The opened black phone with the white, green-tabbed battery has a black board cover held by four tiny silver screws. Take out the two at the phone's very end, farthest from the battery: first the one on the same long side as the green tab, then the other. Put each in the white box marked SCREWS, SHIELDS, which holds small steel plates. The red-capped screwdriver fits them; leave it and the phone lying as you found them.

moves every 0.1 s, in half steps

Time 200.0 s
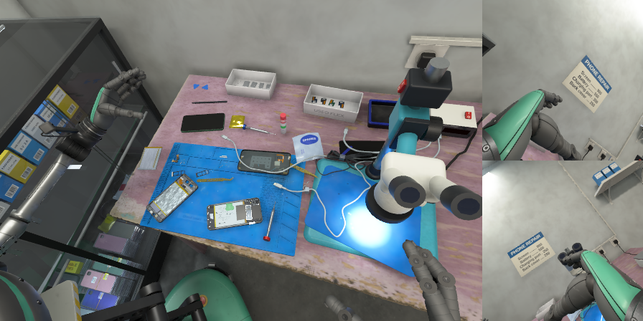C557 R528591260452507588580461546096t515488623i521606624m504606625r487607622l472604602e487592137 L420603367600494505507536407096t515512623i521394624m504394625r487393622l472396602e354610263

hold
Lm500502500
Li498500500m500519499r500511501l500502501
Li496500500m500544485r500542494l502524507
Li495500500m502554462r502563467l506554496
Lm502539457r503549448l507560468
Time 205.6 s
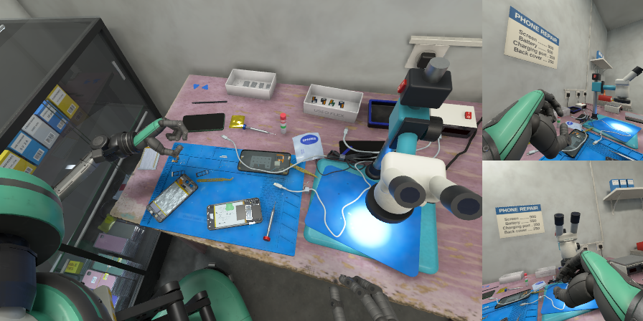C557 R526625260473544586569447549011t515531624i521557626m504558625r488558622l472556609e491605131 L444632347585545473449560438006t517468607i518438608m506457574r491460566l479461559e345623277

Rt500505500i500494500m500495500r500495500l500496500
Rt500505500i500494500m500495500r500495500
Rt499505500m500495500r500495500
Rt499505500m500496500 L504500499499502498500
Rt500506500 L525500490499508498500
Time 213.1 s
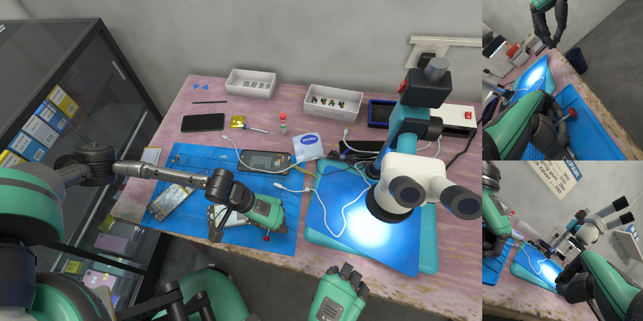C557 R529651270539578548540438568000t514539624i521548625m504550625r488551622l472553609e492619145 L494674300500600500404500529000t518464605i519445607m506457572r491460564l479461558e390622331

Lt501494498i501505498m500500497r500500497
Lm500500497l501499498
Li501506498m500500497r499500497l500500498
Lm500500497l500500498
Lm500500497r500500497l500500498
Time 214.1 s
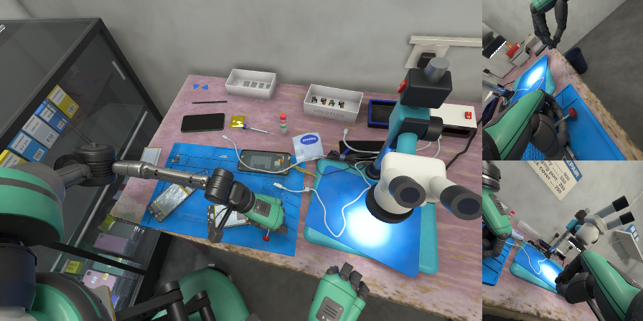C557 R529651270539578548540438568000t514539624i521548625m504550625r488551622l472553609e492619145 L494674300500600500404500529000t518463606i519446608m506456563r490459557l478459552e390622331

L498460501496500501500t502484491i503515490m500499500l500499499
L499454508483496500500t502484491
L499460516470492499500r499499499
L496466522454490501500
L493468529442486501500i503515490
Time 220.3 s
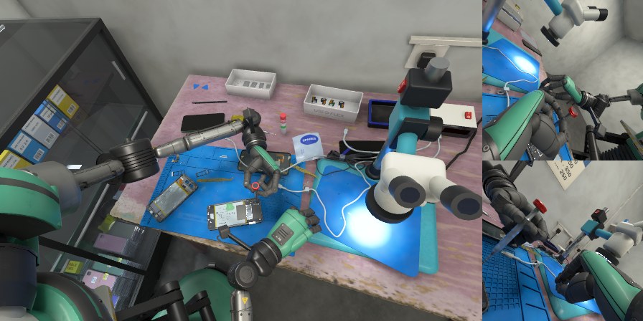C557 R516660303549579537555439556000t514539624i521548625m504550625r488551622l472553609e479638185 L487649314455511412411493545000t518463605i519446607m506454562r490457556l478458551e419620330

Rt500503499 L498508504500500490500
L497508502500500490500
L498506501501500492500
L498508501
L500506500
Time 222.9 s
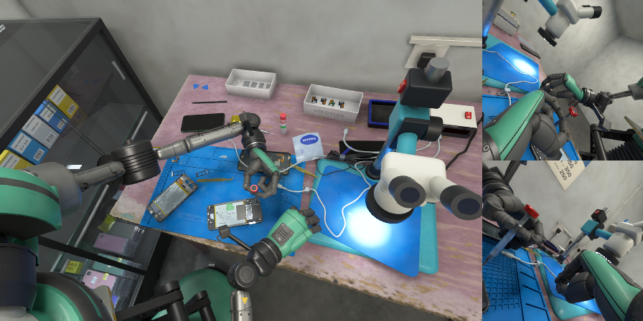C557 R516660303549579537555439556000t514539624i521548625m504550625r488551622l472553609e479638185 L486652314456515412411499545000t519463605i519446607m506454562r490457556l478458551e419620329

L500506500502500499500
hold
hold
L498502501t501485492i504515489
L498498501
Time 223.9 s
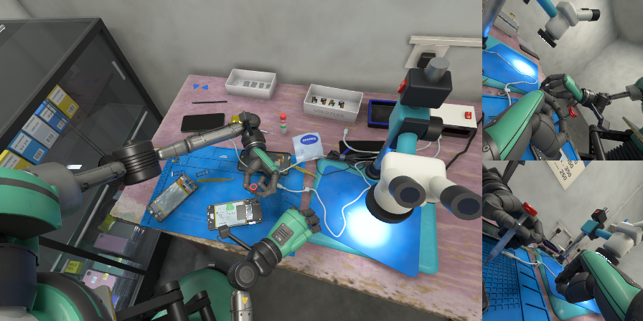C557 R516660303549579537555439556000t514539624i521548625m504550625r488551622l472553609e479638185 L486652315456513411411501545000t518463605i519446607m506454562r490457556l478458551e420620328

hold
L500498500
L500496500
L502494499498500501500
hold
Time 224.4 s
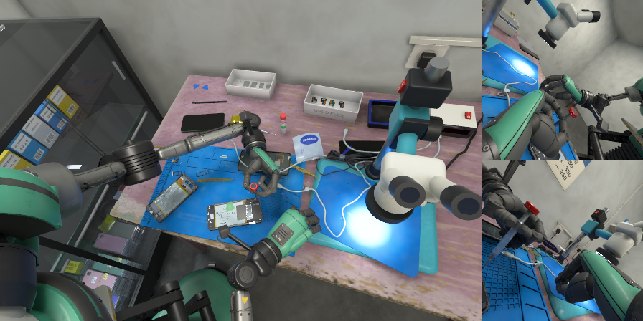C557 R516660303549579537555439556000t514539624i521548625m504550625r488551622l472553609e479638185 L486651315456512411411501545000t518463605i519446607m506454562r490457556l478458551e420620328

hold
L499502498
L499504498
L500506500
hold
L500504500
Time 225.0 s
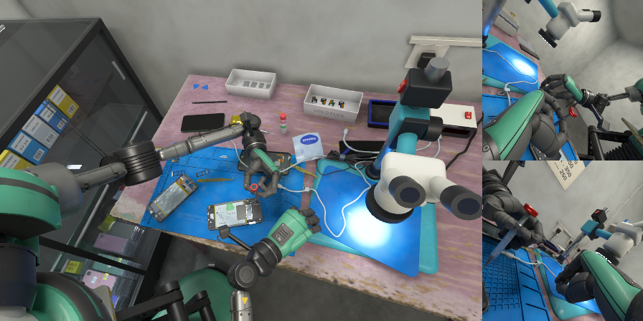C557 R516660303549579537555439556000t514539624i521548625m504550625r488551622l472553609e479638185 L486652315456512411411501545000t518463605i519446607m506454562r490457556l478458551e421620328

L498504501
L498504501
L498506501501500502500
hold
hold
L500502500
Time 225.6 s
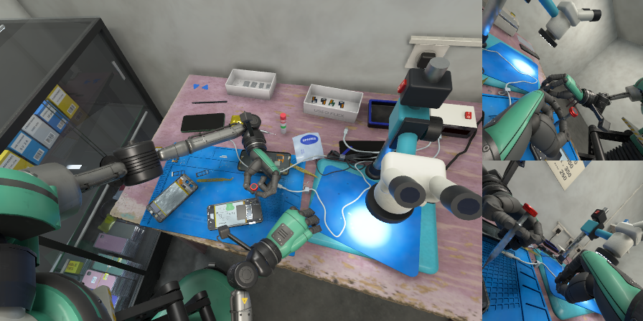C557 R516660303549579537555439556000t514539624i521548625m504550625r488551622l472553609e479638185 L486652315455512411411501545000t519463605i519446607m506454562r490457556l478458551e421620328

L500498500
L497496500500500500500
L497494500
L499492498501500502500
L499494498504500502500
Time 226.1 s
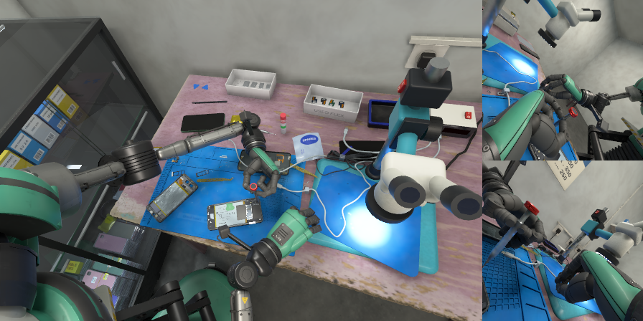C557 R516660303549579537555439556000t514539624i521549625m504550625r488551622l472553609e479638185 L486651315455513411411499545000t518463605i519446607m506454562r490457556l478458551e420620328

L499498498504500502500
L500502500
hold
L500500500
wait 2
L500500500
Ri500501500 L502502499
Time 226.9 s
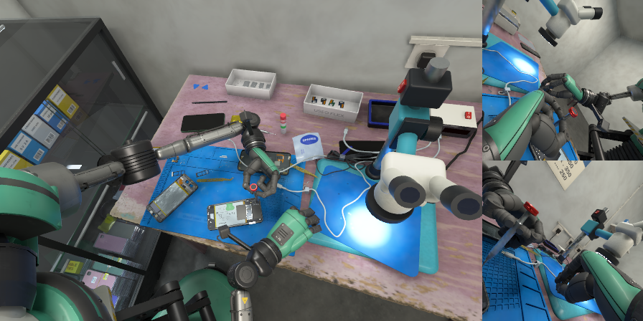C557 R516660303549579537555439556000t514539624i522549625m504550625r488551622l472553609e479638185 L486652315455514412411498545000t518463605i519446607m506454562r490457556l478458551e419620329

L502504499
hold
L499504498
L500506500
L498506501
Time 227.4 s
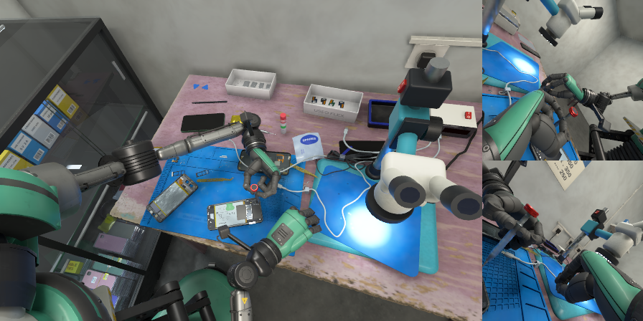C557 R516660303549579537555439556000t514539624i521548625m504550625r488551622l472553609e479638185 L486652315455514412411499545000t519463605i519446607m506454562r490457556l478458551e420620328

L498506501
hold
hold
L497506500501492502500e482500505
Ri500502500 L498506501500484500500e463506506
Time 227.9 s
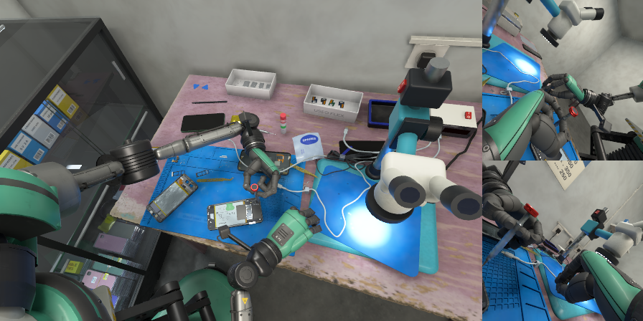C557 R516660303549579537555439556000t514539624i521548625m504550625r488551622l472553609e479638185 L486652315459514410409498542000t519463605i519446607m506454562r490457556l478458551e419620329

L498506501500478500500
L497508500500474500500
L497506502500470500500
Ri501502500 L497506502498470501500
L497506500498470501500
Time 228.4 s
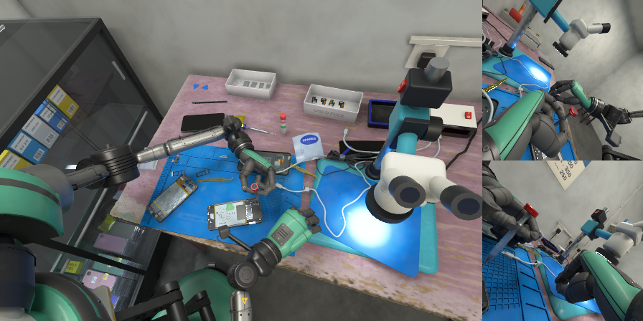C557 R516660303549579537555439556000t514539624i521548625m504550625r488551622l472553609e479638185 L487652315479515403402499521000t519463605i519446607m506454562r490457556l478458551e404624329

L497506500498470501500
Ri500502500 L497506502498470501500
L497506502498470501500
L497506500500470500500
L497506500500470500500e444500490
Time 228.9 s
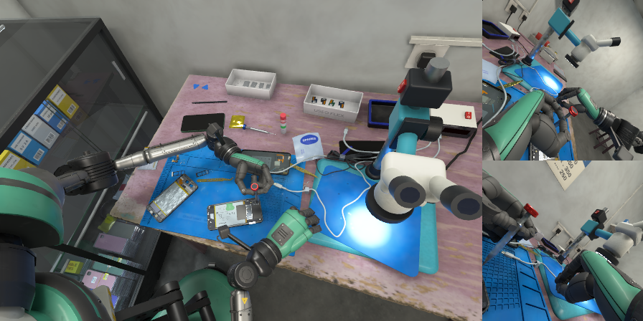C557 R516660303549579537555439556000t514539624i521548625m504550625r488551622l472553609e479638185 L488652315509515401400499491000t519463605i519446607m506454562r490457556l478458551e388625327

L497506500498470501500
L498506501498472501500
L498506501500476500500
L497506500500480500500
hold
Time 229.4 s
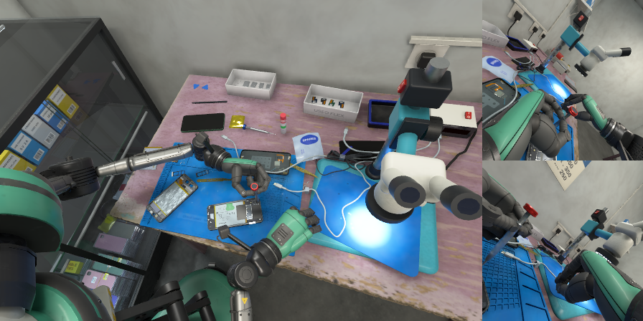C557 R516660303549579537555439556000t514539624i521548625m504550625r488551622l472553609e479638185 L488652315530515406405499469000t519463605i519446607m506454562r490457556l478458551e377625324

L500506500498496501500
L500506500
hold
hold
L499506498500492500500
L497506500500484500500
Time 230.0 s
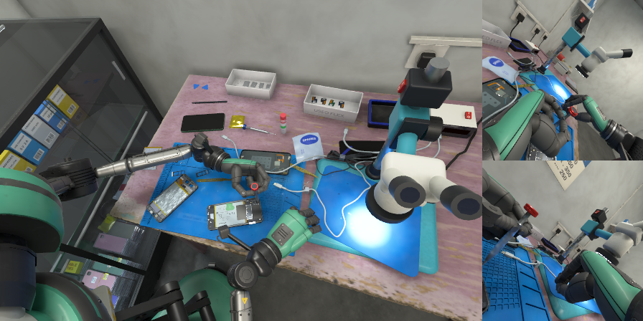C557 R516660303549579537555439556000t514539624i521548625m504550625r488551622l472553609e479638185 L489652315533514407406499467000t519463605i519446607m506454562r490457556l478458551e375626323

Rt501503499 L497506500500478500500
L498506497500474500500
Ri501502500 L498506497498472501500
L496506498498470501500t500485493
L497506500499470498500e469504466
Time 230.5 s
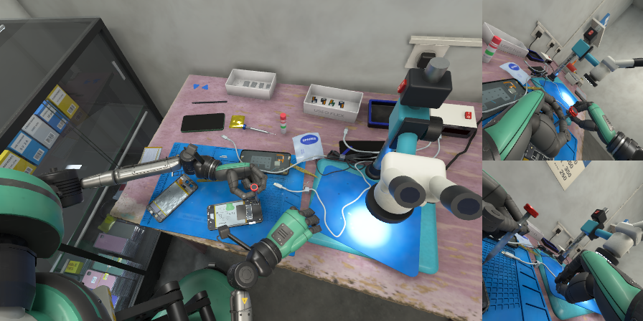C557 R516660303549579537555439556000t514539624i522548625m504550625r488551622l472553609e479638185 L489652315554514417416498445000t519463605i519446607m506454562r490457556l478458551e366626316

L497506500499470498500
L497506500500470500500
L499506498500470500500
L499506498498470501500
L499506498497470500500
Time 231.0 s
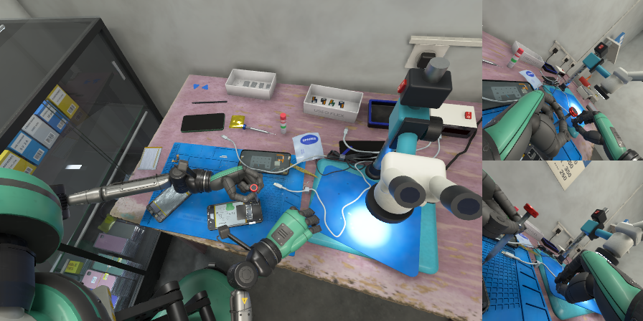C557 R516660303549579537555439556000t514539624i522548625m504550625r488551622l472553609e479638185 L489653316574514435434499425000t518463606i519446607m506454562r490457556l478458551e360628307

L497506500499470498500
L497506500500470500500
Ri500502500 L499506498500474500500
L499506498500480500500
hold
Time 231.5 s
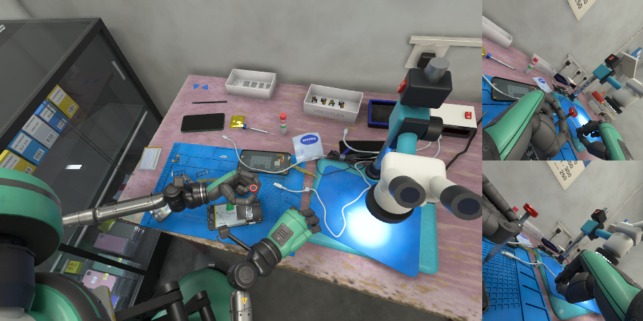C557 R516660303549579537555439556000t514539624i522548625m504550625r488551622l472553609e479638185 L489653316588514454454499411000t518463606i519446607m506454562r490457556l478458551e357631294

Ri500502500
hold
hold
L498502501
L498498501
L500496500
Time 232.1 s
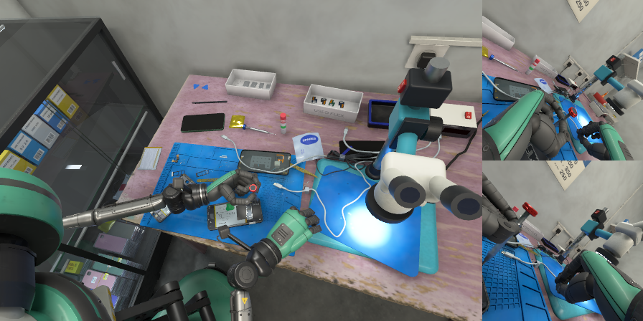C557 R516660303549579537555439556000t514539624i521548625m504550625r488551622l472553609e479638185 L489653316588514455455499411000t517463606i519446607m506454562r490457556l478458551e357631294

L500492500
L500490500499504498500
L500494500500512500500
L502498499500522500500t503484491i503515490
L503498500500530500500
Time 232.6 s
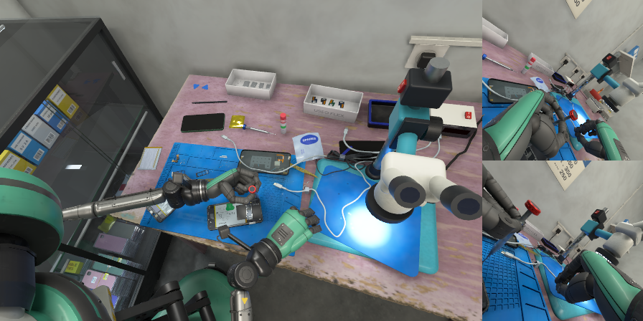C557 R516660303549579537555439556000t514539624i521548625m504550625r488551622l472553609e479638185 L489651316584514447447499415000t516463606i519447607m506454562r490457556l478458551e357629300

L501498502500538500500
L501500502498544501500e523480572
L503500500500550503500
L503500500501554502500
L501500502501556502500
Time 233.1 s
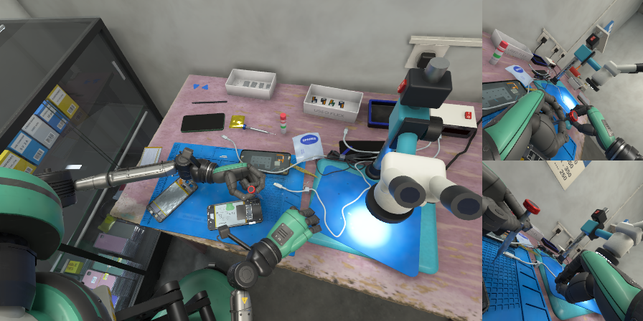C557 R516660303549579537555439556000t514539624i521548625m504550625r488551622l472553609e479638185 L489651315554513417416498445000t515463606i520447607m506454562r490457556l478458551e365625317

L501500502501558502500
L503500500501560502500t505484491
L503498500500560500500
L502498499500558500500
L502498499501556502500
